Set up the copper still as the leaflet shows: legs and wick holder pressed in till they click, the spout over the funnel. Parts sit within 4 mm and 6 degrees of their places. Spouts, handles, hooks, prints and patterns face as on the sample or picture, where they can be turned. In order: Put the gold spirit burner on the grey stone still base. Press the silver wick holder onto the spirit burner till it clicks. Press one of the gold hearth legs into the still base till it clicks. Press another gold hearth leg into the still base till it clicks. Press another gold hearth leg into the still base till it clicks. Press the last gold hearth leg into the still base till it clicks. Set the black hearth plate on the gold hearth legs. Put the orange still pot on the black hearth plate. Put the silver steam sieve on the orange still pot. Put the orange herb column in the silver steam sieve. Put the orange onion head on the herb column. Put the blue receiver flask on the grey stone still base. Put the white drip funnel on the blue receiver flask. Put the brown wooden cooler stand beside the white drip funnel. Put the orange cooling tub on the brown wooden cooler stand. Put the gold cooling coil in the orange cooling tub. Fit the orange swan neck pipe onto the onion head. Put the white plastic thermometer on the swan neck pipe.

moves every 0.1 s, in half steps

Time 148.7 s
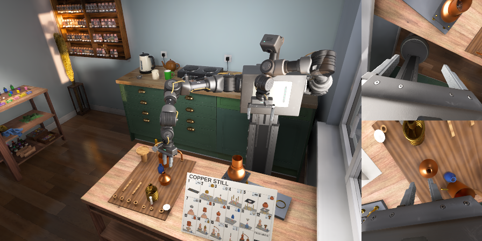C530 R460733521492599490422501562033e476640583 L598676542500600500403500526110e652590514

R459546506
R481538502
R493526500
R500512500
R502504499
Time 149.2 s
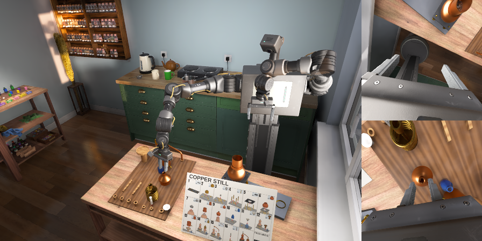C530 R454741521491599490422500562033e476644581 L598676542500600500403500526110e652590514

hold
hold
R500500500
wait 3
R501512502
R501526502
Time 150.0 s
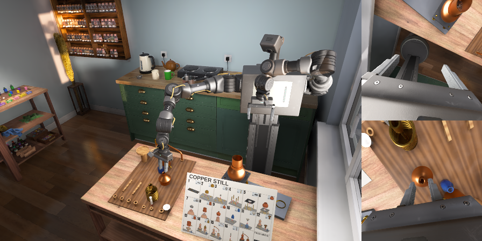C530 R454743522491599489422500562033e476645581 L598676542500600500403500526110e652590514

R500536500
R499536498
R500530500
R501520502
hold
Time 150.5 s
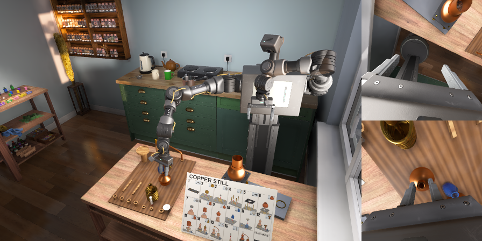C530 R454750521491599489422500562033e477649579 L598676542500600500403500526110e652590514

R500502500
R500500500
R500500500500500500467
hold
hold
hold
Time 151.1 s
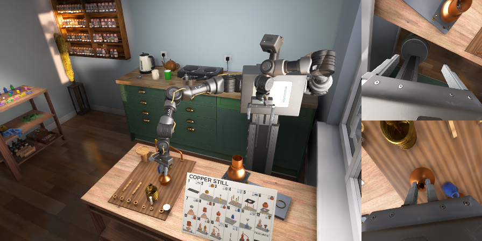C530 R454750521491599489422500562021e477649579 L598676542500600500403500526110e652590514

hold
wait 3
R501486502
R503472500
R510454497
R522442496
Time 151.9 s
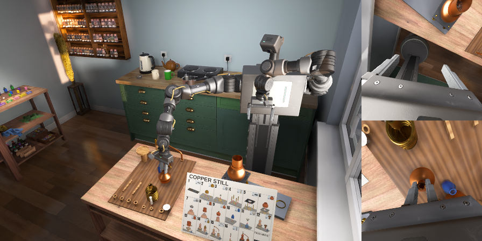C530 R455744521491599489422500562020e476647581 L598676542500600500403500526110e652590514

R547434492
R569436488
R585438486e503464498
R592440486e505464494
R595440486e509462486
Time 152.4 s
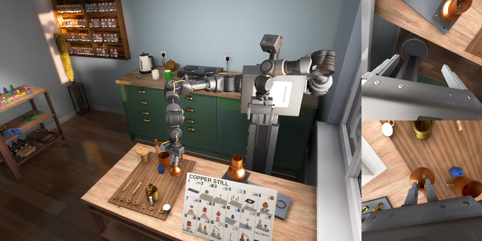C530 R474729518491599489422500562020e476638582 L598676542500600500403500526110e652590514

R594442484
R595440483
R595442483
R597440482e525454461
R596442485e531444459
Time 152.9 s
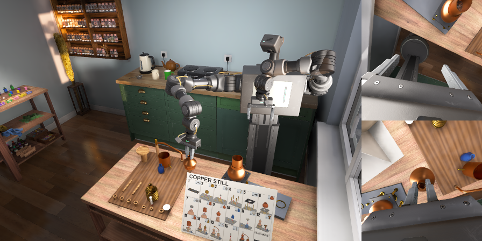C530 R497714514491599489422500562020e480629575 L598676542500600500403500526110e652590514

R596440485e536440458
R595440486e543434457
R594440484e546436458
R594440484e550440457
R594442484e558432461
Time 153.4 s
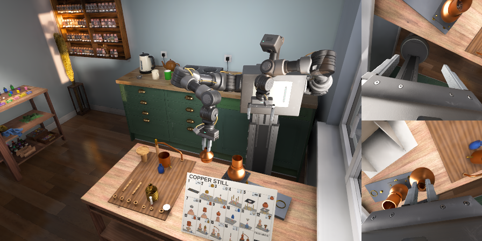C530 R521699510491599489422500562020e491614564 L598676542500600500403500526110e652590514

R594442484e562434463
R594442484e563442465
R595442483
R594448484e569448468
R589456485e575446473
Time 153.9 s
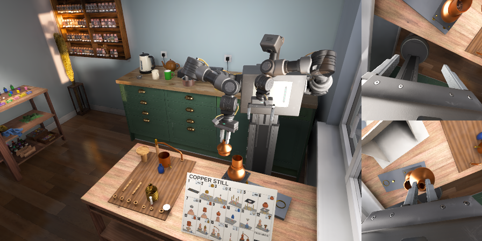C530 R544685506491599489422500562020e507599555 L598676542500600500403500526110e652590514

R585478486e568464471
R576502488e555490463
R556528491e537512462
R537542492e526520465
R518538497
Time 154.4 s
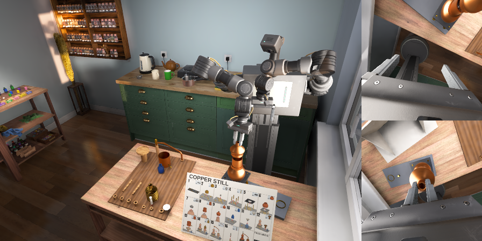C530 R559689503491599489422500562020e520596546 L598676542500600500403500526110e652590514

R506526501
R501512502
hold
hold
hold
hold
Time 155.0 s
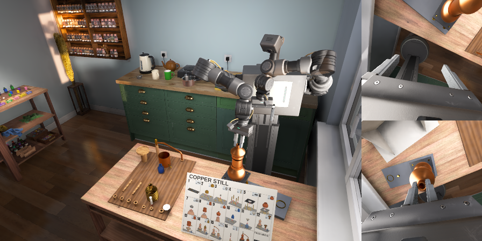C530 R560692503491599489422500562020e521599544 L598676542500600500403500526110e652590514

R500506500
R500514500
R500520500
R500520497
R502518499
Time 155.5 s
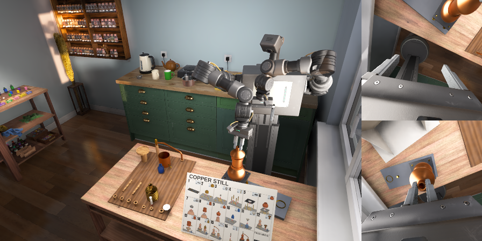C530 R560696502491599489422500562020e521601543 L598676542500600500403500526110e652590514

R500516500
R501510502
hold
hold
hold
R499502498500500500510
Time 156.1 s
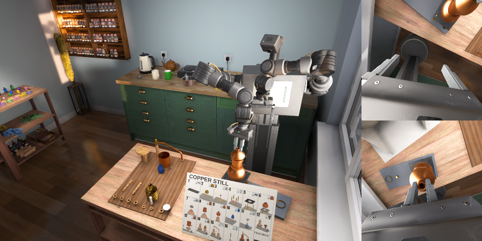C530 R560697503491599489422500562020e521602542 L598676542500600500403500526110e652590514

hold
hold
hold
hold
hold
R500486503
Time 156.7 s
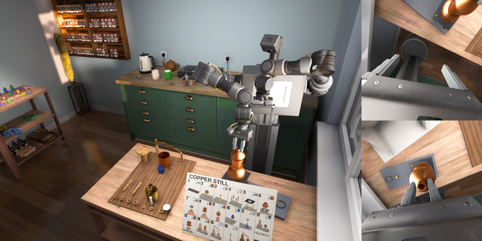C530 R560698503491599489422500562030e521603542 L598676542500600500403500526110e652590514

R497470502
R488452504
R474444509500500500521
R449448519
R426466528e445480559
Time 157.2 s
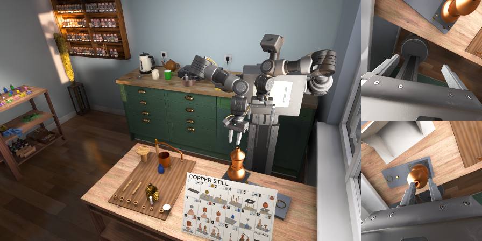C530 R553686505491599489422500562040e516597549 L598676542500600500403500526110e652590514

R411498535
R404526535
R404546535
R404554535
R404556535e430546553
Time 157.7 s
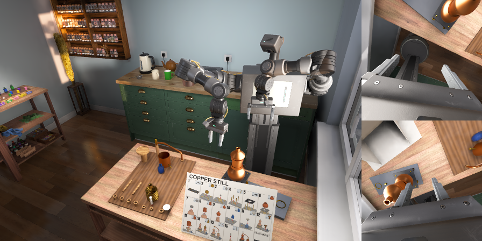C530 R529695514492599489422500562051e498603563 L598676542500600500403500526110e652590514

R402554536e435542559
R403552538
R403552538
R404554535
R403554534e448568564
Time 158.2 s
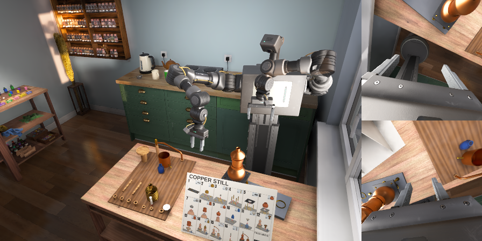C530 R504708524492599489422500562051e483615578 L598676542500600500403500526110e652590514

R404552535e453566568
R404552535e461564567
R404552535e468560564
R405554537
R404554535e479554556
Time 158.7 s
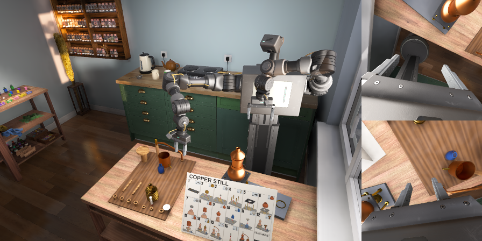C530 R480722533492599490422500562051e474631594 L598676542500600500403500526110e652590514

R404554535e484548552
R401554538e488550544
R404552535e490544540
R405552534e493538530
R411552532
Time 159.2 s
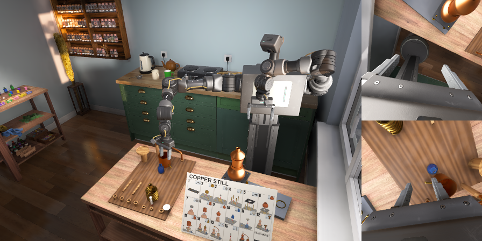C530 R455736542492599490422500562051e471643604 L598676542500600500403500526110e652590514

R431552525
R456548515
R479540508
R492528503
hold
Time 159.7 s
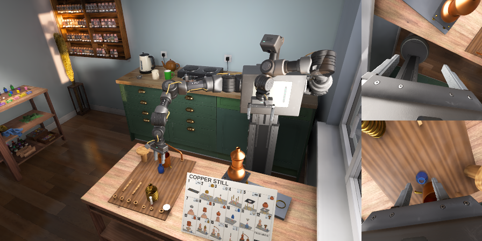C530 R447746546491599490422500562051e471647604 L598676542500600500403500526110e652590514

R502504499
hold
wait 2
R502514499
R502530499
R502546499
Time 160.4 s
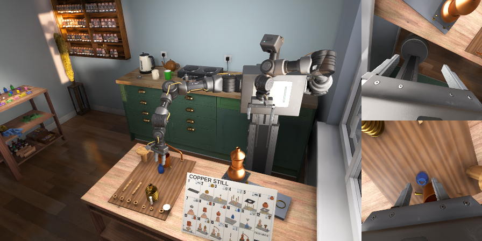C530 R447749545491599489422500562051e471649602 L598676542500600500403500526110e652590514

R500552500
R500552500
R500544500
R500532500
R502522499
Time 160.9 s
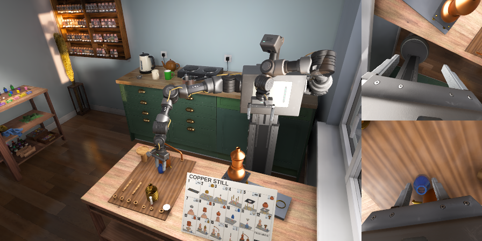C530 R447761545491599490422500562051e472654598 L598676542500600500403500526110e652590514

R502512499
hold
hold
R501498502500500500496
hold
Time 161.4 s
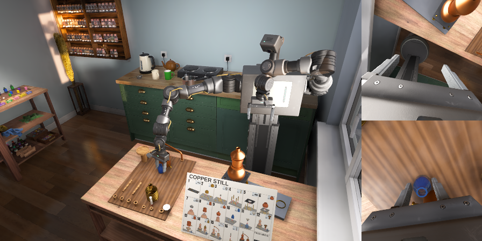C530 R447762545491599489422500562049e472655597 L598676542500600500403500526110e652590514

R501500502500500500496
R500500500500500500496
R500500500500500500496
R500498500500500500496
R500498500500500500496
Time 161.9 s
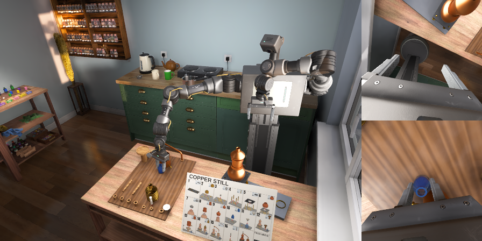C530 R447762545491599489422500562041e472655597 L598676542500600500403500526110e652590514

hold
R500500500500500500496
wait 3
L500498500
Re501492494 L500490500e500490500
Re503486490 L500478500e500478500
Re503484488 L501470502e499470498
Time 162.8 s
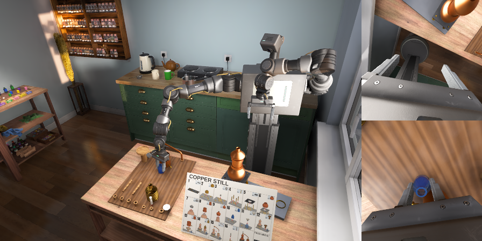C530 R447762545491599489422500562041e472653596 L598673542500600500403500526110e652588514

Re503486488 L503470500e499470498
Re504488489 L503474500e500474500
L502482499e500482500
L500492500
hold
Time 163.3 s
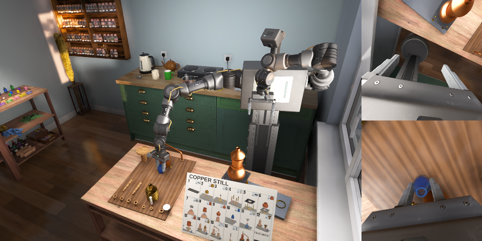C530 R447762545491599489422500562041e473651594 L598668542500600500403500526110e652583514

hold
hold
hold
L504500499
L520502493495502494500
